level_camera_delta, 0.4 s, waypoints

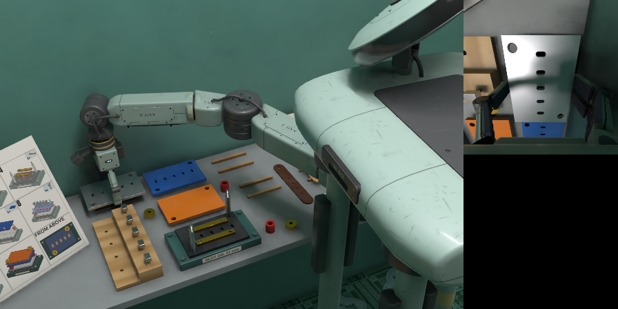R -368 958 1252, 0 100 0, -41 0 91, 104. Base. Camera 1774, -3 57 82, 100 5 0

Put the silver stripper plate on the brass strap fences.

R616415423500500500486 B500500500
